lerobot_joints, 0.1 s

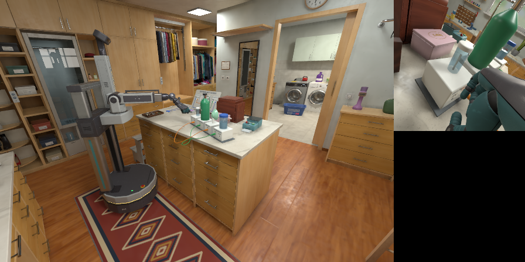R joints -7 88 53 -26 -51 57, 715 29 988, 20 11 -97, 79 -61 9, 10, tips 17 27 104, 17 69 105, 6 36 86, -9 31 78, -18 32 70. Torso joints 688. Base. Camera 686 -1610 1475, 7 92 -39, 100 -9 -3
{"j1.pos": -6.6, "j2.pos": 87.6, "j3.pos": 53.2, "j4.pos": -26.2, "j5.pos": -51.1, "j6.pos": 57.5, "grip.pos": 11, "thumb_x.pos": 17.4, "thumb_y.pos": 26.9, "thumb_z.pos": 104.1, "index_x.pos": 17.5, "index_y.pos": 68.8, "index_z.pos": 105.2, "middle_x.pos": 6.3, "middle_y.pos": 35.9, "middle_z.pos": 86.1, "ring_x.pos": -9.0, "ring_y.pos": 31.5, "ring_z.pos": 78.4, "little_x.pos": -18.0, "little_y.pos": 32.1, "little_z.pos": 70.1, "t1.pos": 688.0, "forward.pos": 0.0, "left.pos": 0.0, "turn_left.pos": 0.0}

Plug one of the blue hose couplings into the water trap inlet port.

{"j1.pos": -9.0, "j2.pos": 88.1, "j3.pos": 43.8, "j4.pos": -22.5, "j5.pos": -48.6, "j6.pos": 49.5, "grip.pos": 11, "thumb_x.pos": 17.8, "thumb_y.pos": 26.4, "thumb_z.pos": 104.5, "index_x.pos": 17.4, "index_y.pos": 68.5, "index_z.pos": 105.2, "middle_x.pos": 6.3, "middle_y.pos": 35.8, "middle_z.pos": 86.1, "ring_x.pos": -9.0, "ring_y.pos": 31.2, "ring_z.pos": 77.4, "little_x.pos": -17.4, "little_y.pos": 31.9, "little_z.pos": 70.2, "t1.pos": 688.0, "forward.pos": 0.0, "left.pos": 0.0, "turn_left.pos": 0.0}
